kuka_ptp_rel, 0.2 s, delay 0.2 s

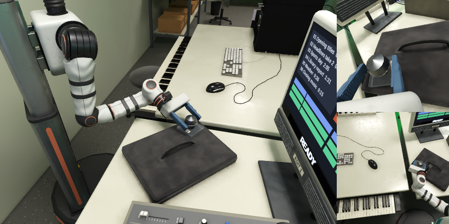R joints -14 2 109 -62 -79 -101, 344 -385 74, 24 -88 -41, -97 -26 0, 72. Torso joints 705. Camera -50 -908 641, 41 68 -61, 86 -52 0

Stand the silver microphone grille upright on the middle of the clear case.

PTP_REL {A1 2.39, A2 0.10, A3 5.25, A4 0.94, A5 -3.67, A6 -6.73}
